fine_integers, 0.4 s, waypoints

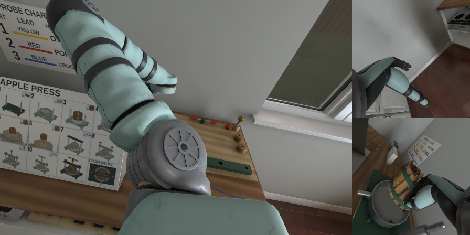R 255 -632 961, 23 -14 -96, 83 -50 27, 6, tips 13 28 104, 17 46 105, 3 46 105. L 396 396 1073, 0 0 -100, -100 0 0, 81, tips 13 10 103, 18 -89 104, 3 -89 105. Base. Head -85 38. Camera 87 -87 1343, -3 -78 -62, -98 -9 17
25500,-63153,96080,25227,14263,1929,594,1263,2756,10387,1684,4578,10454,291,4643,10531,39556,39604,107266,22181,-22198,-18,8060,1270,1030,10332,1784,-8900,10428,347,-8949,10526,0,0,0,-14829,6628

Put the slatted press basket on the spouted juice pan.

25463,-63110,92573,25201,14245,1927,0,1390,4342,9833,1668,3745,10123,363,3862,10139,39562,39616,107260,22177,-22191,-24,8060,1270,1030,10332,1784,-8900,10427,347,-8949,10526,-1,2,-1,-14817,6627
